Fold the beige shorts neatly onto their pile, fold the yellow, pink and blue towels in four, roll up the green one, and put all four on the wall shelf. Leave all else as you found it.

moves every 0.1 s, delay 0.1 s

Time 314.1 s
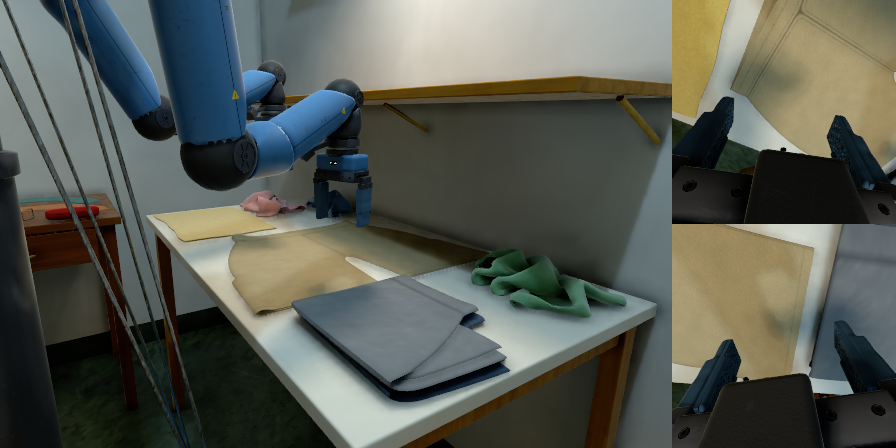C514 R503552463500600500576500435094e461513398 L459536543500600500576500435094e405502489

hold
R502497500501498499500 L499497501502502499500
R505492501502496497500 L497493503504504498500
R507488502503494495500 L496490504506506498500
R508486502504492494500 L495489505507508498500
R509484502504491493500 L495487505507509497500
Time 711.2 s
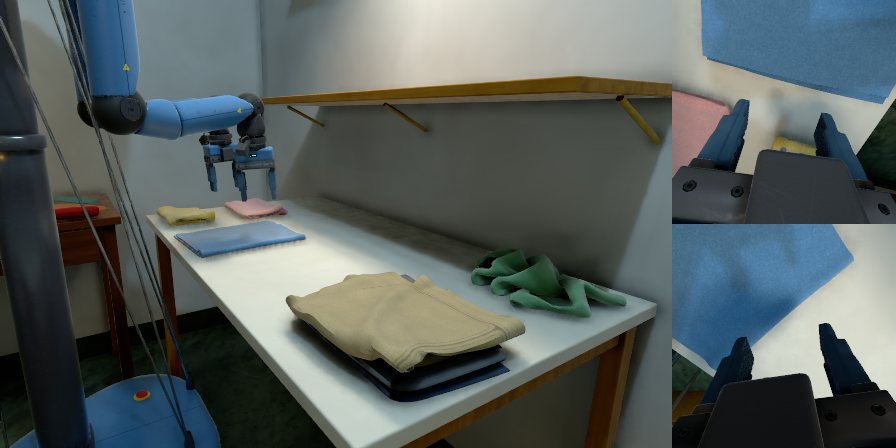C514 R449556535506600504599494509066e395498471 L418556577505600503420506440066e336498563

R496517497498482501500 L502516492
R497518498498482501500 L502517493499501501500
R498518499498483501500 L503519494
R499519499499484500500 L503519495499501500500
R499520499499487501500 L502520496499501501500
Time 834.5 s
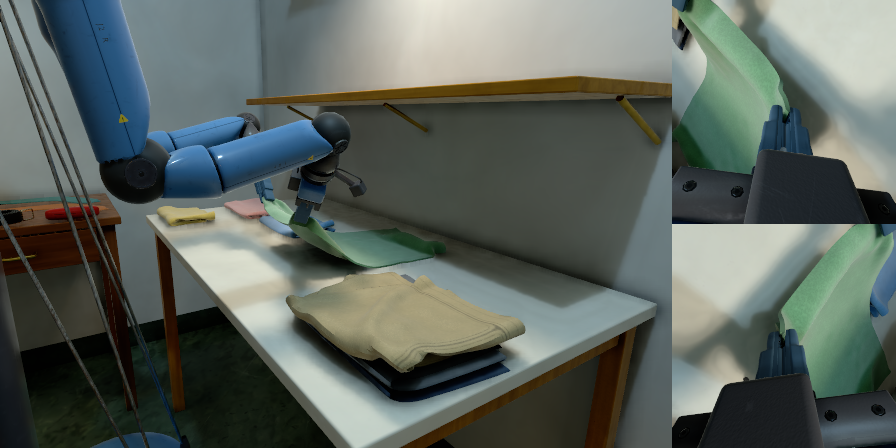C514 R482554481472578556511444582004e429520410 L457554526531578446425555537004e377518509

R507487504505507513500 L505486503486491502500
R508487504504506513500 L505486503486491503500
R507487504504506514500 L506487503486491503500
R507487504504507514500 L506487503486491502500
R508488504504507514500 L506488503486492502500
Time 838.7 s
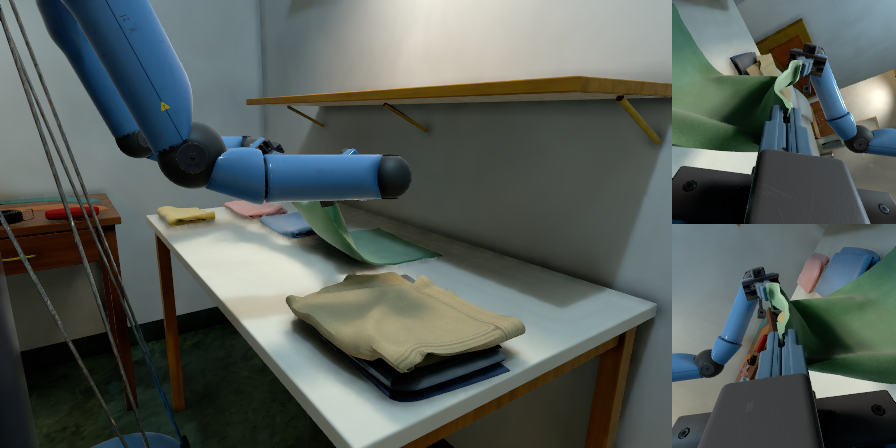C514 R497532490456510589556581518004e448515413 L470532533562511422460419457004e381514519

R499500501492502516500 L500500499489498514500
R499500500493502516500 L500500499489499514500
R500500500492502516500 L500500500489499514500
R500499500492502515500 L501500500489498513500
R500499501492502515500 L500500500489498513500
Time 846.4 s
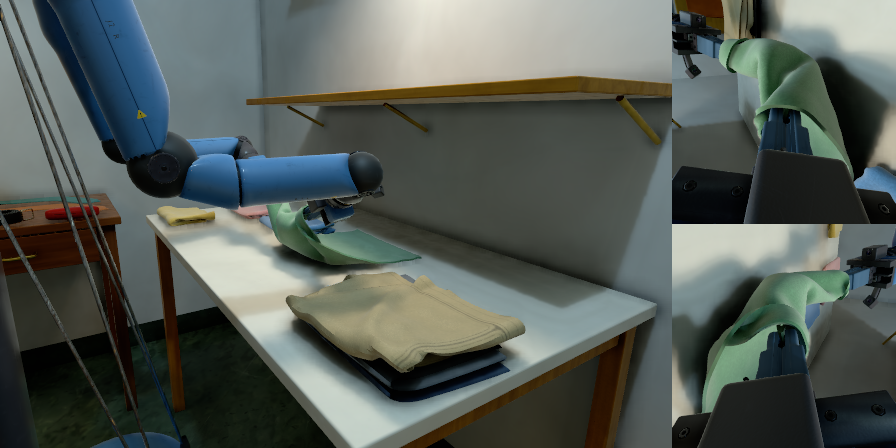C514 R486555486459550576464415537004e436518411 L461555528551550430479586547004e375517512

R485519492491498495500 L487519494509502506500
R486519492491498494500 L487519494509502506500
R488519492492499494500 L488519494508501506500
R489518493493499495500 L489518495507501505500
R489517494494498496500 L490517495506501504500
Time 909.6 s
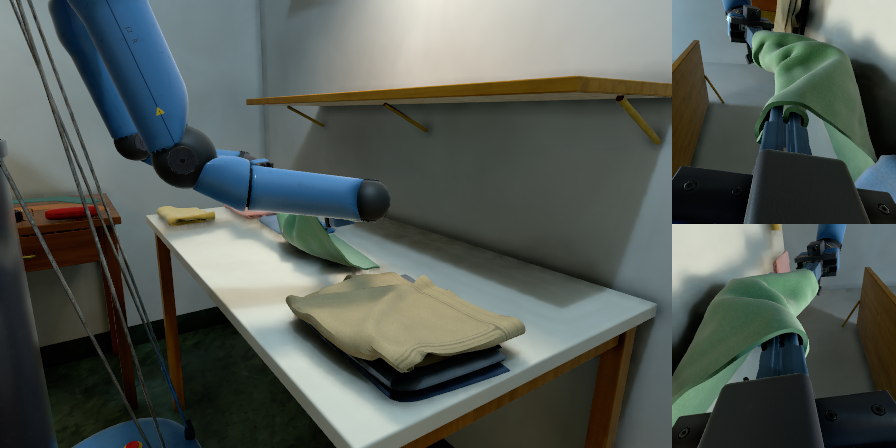C514 R489550495455521587484402515003e441517425 L464550539560521423493597521003e375517529

R494507497496500498500 L494507498503500503500
R492509496495500498500 L492510496505501504500
R491511495494499497500 L491511496505501505500
R491513494493499497500 L491512495506501505500
R491514495492499497500 L490513495506501505500
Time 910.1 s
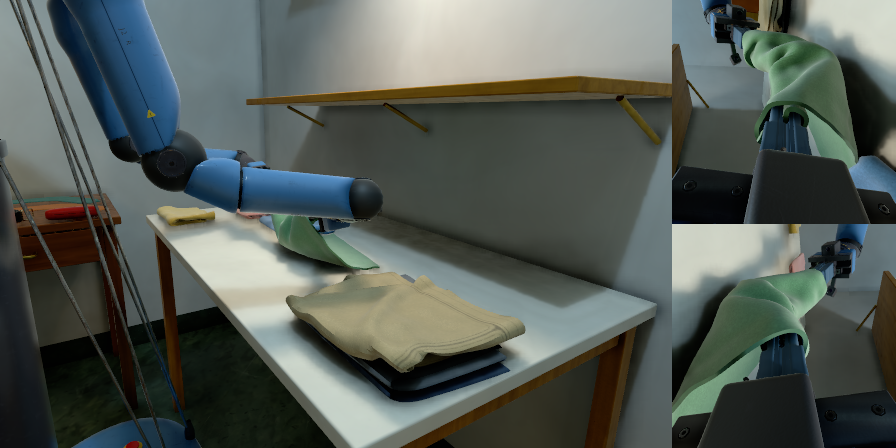C514 R485555493455530584480405523003e437518424 L460555537557531424487595528003e373518527

R490514495491499496500 L490515495507501506500
R490515494491499495500 L490516495507501506500
R489516494491499495500 L490516495508501506500
R490517494491500495500 L489517495508501507500
R490517494492500496500 L490517495507501506500
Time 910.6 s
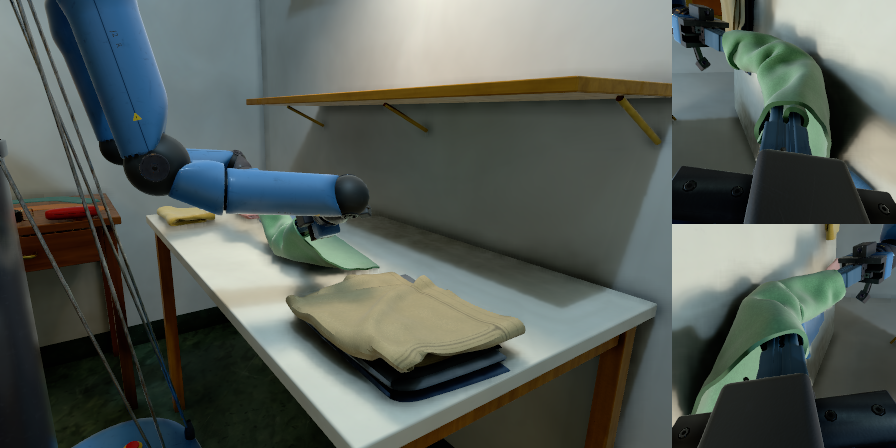C514 R479563490457547577472412538003e431519423 L455563534552547428477588541003e369519522

R490517494493499497500 L490517495505500505500
R491517495494499497500 L491517495505500505500
R492516495494499497500 L491516495504500505500
R492516496494499497500 L492516495504500505500
R492515496495499498500 L493515496504500504500
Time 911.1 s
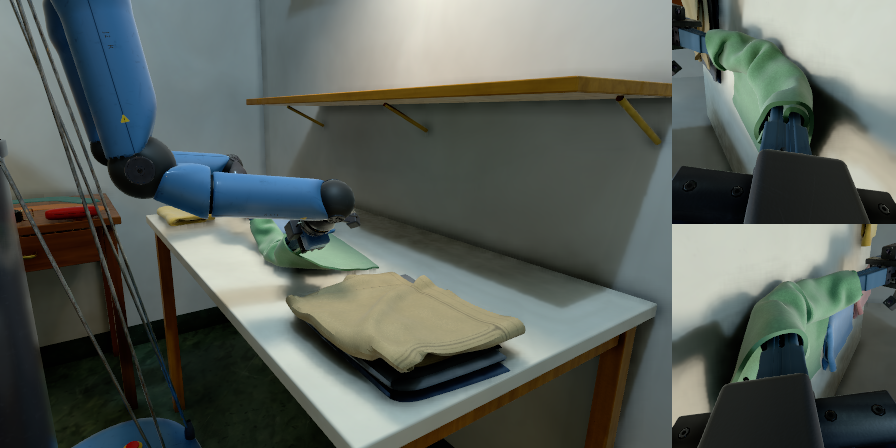C514 R475572488459557571467418547003e425520422 L450572532547557432470582549003e366520518

R494514496496500498500 L493514496504500504500
R495513496496500498500 L494513497504500504500
R495511497496499498500 L495511497503500503500
R496509498496499498500 L496509497502500502500
R497506499
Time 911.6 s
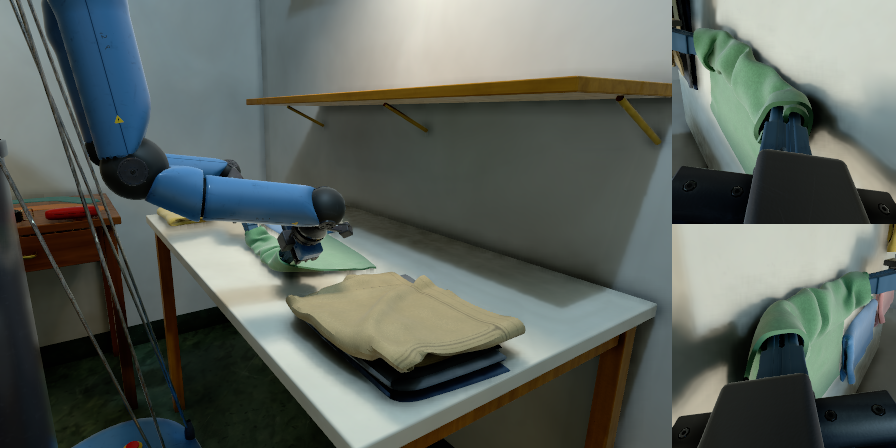C514 R471580486460564565463424553003e422520421 L447580530542565436465576554003e364520516

L499501500501500501500
hold
L500500500
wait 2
R500500499 L499500502
R501500498499501500500 L498500504
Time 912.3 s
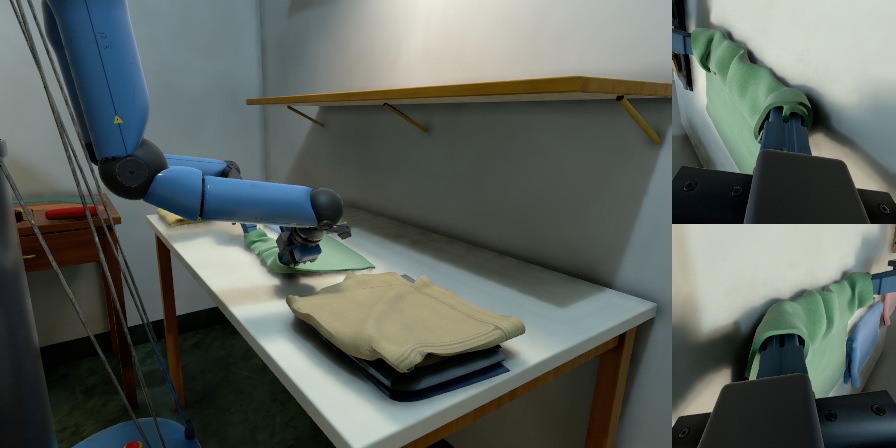C514 R471581486460565565463424554003e422521421 L446581530542566437464575555003e364520516

R502501497 L498500505501501500500
R503501496 L498500505
R503500496499500500500 L497500506
R503500496498501500500 L497500506501501500500
R503500496498501500500 L497500507
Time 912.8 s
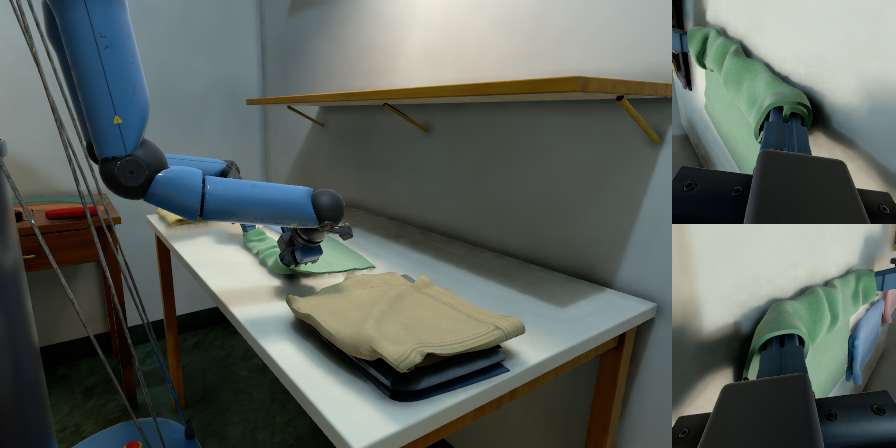C514 R472581484461565565463424554003e422520421 L445581532541566437465575556003e364520517

R503500495 L497500507501500500500
R503500495499501500500 L497500507501500500500
R504500496498501500500 L497500507
R504500496 L497499507502500500500
R504500496 L497499507
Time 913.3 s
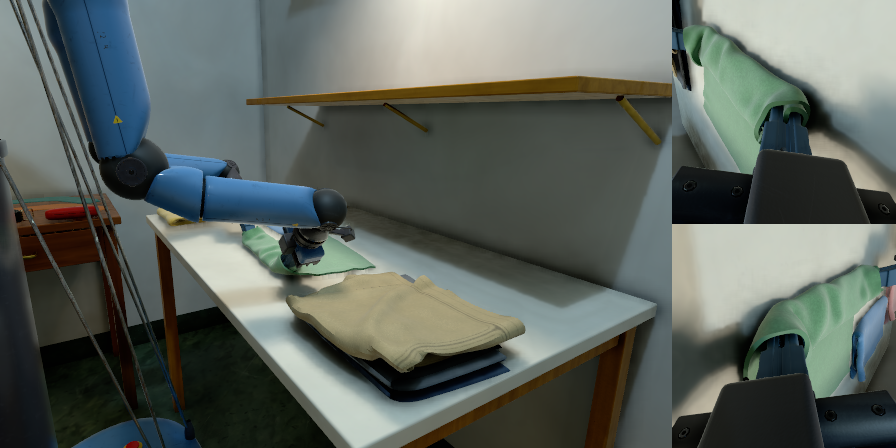C514 R473581482461566564465425556004e423520421 L444581535541566437466575557003e365520518

R503500496
hold
hold
L499499504
R502500498 L499499503
L499499503
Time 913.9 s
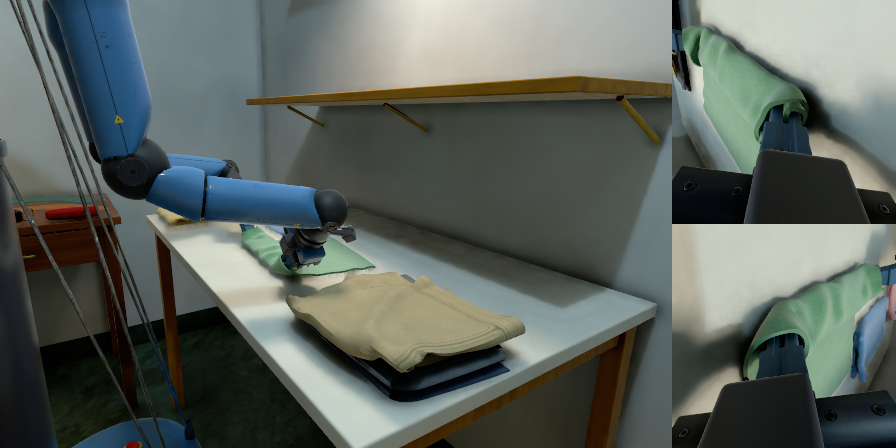C514 R473581482461566564465425556004e423520421 L444581535541566437467575557003e365520518

R502499498499501499510 L499499503501499500510
R502500498499501499505 L499500503501500500505
R502500497499500499511 L499500504501500501511
R502500497 L499500504501499501500
R501500499
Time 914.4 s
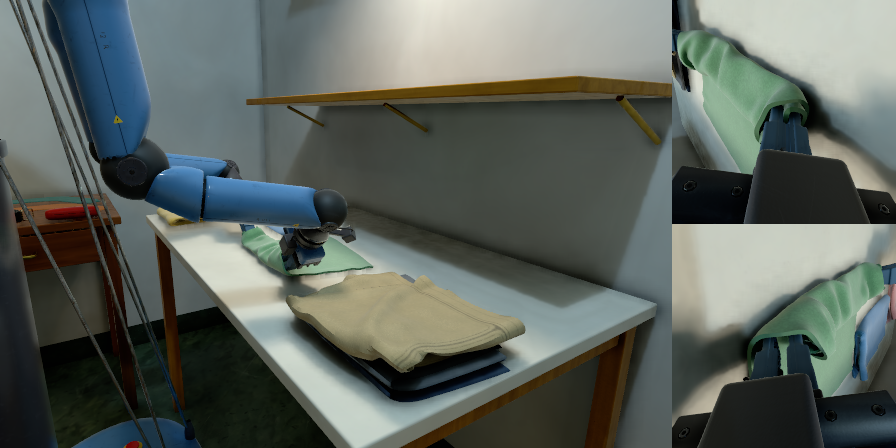C514 R474581482461567564465425557013e423520421 L443581536540567437467575558007e365520519

hold
R500500500
L499500500
hold
L500500500
hold
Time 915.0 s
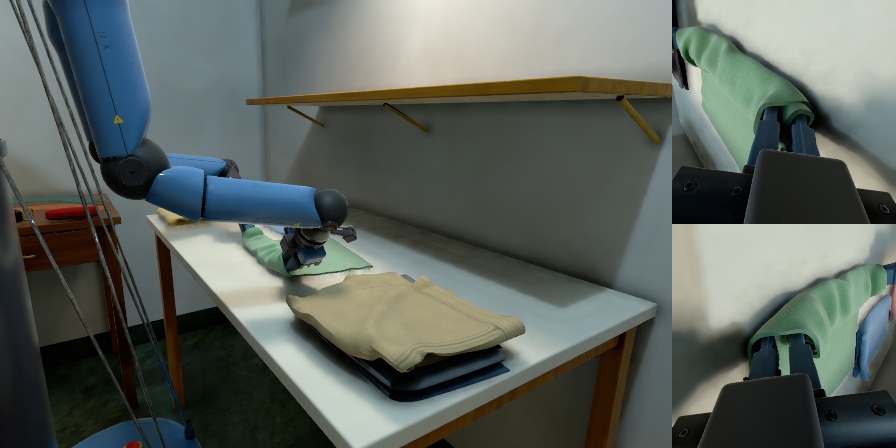C514 R474581481462567564465426557014e423520421 L443581536541567438466574558014e365520518

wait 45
R500499499499500500500 L499499501
R501498498498500499500 L498498502501500501500
R502498497498500499500 L498497503502500502500
R502496496498500499500 L497496503503500501500
R502495496498500499500 L497495504502500501500
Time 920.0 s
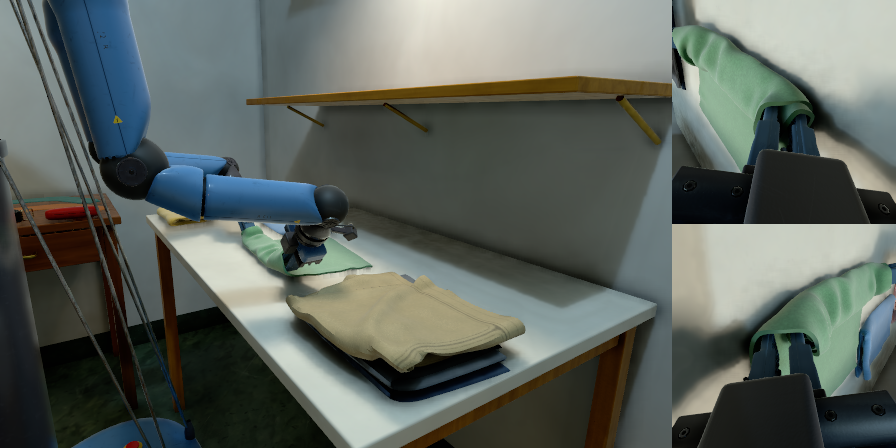C514 R474581481462569562464427559014e423520421 L443580537540568439465573559014e365520518

R502494495498500499500 L497495504502500501500
R503494495498500499500 L497494505502500501500
R503494496497500498500 L496494504502500502500
R503493496497500498500 L497493505503500502500
R502492495497500498500 L498492504504500502500
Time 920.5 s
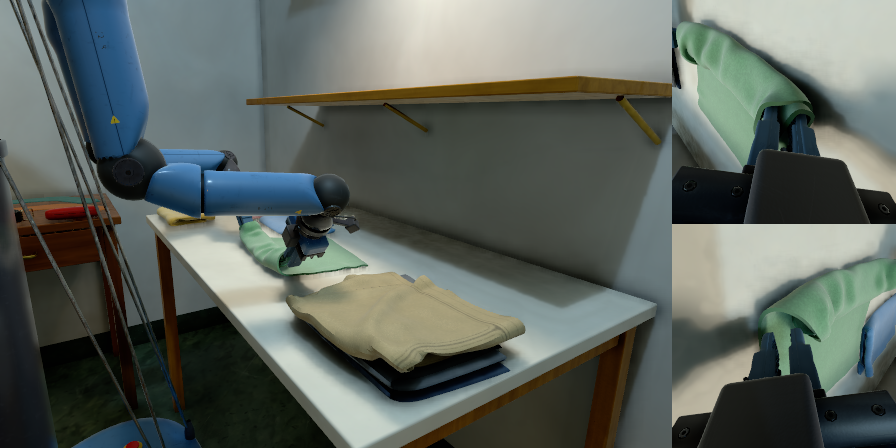C514 R476577478464573559462432562014e422521421 L441577540538572442463569562014e364520517

R503491495497500498500 L497491504504500503500
R503490496496500498500 L497490504503500503500
R503489496496500497500 L497489504503500502503
R502488496496500497500 L497488504504500502503
R501488496497500498500 L497488504504500503503
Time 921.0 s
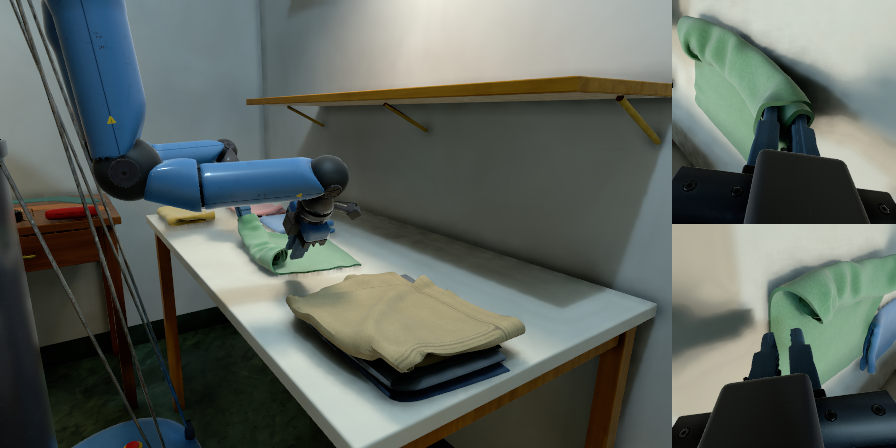C514 R478572476468578554459438567014e420521420 L439572542535578448460563567014e363520516

R501492498498500499500 L498492502502500502503
L499497501500500500497
R500500500
hold
L500500500500500500509
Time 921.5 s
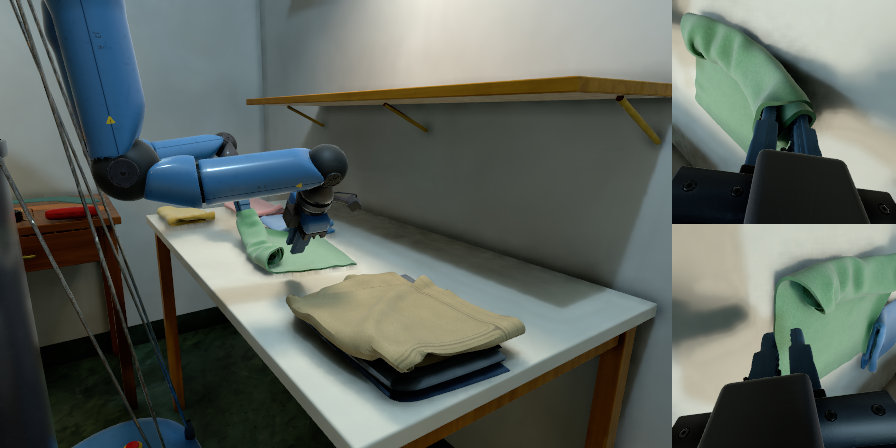C514 R478569475469580551458440568014e420521420 L439569543534580450459561568016e363520516

hold
hold
hold
hold
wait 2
L502506497500501499497
